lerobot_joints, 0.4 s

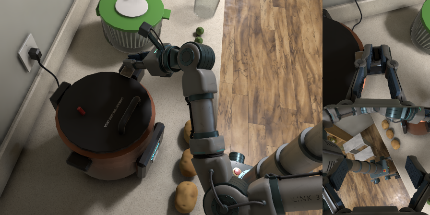R joints 107 53 -61 96 -41 90 -4, 389 -157 584, -7 74 -66, 91 -22 -35, 96. L joints 54 21 -52 103 -161 77 46, 632 45 258, 79 -19 -58, -22 -98 1, 14. Torso joints 521. Camera 443 510 849, 9 -51 -86, -95 -30 7
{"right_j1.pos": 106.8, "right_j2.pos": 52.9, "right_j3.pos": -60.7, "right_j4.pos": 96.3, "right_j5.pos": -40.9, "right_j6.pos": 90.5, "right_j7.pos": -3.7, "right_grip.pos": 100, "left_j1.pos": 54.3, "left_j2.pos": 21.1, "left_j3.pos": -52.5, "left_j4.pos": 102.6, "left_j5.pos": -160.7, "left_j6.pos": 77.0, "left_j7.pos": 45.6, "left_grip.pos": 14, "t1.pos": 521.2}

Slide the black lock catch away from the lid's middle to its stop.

{"right_j1.pos": 106.7, "right_j2.pos": 53.2, "right_j3.pos": -60.7, "right_j4.pos": 96.2, "right_j5.pos": -40.8, "right_j6.pos": 90.6, "right_j7.pos": -4.0, "right_grip.pos": 100, "left_j1.pos": 55.0, "left_j2.pos": 17.6, "left_j3.pos": -53.9, "left_j4.pos": 100.8, "left_j5.pos": -162.1, "left_j6.pos": 77.5, "left_j7.pos": 46.2, "left_grip.pos": 7, "t1.pos": 521.2}
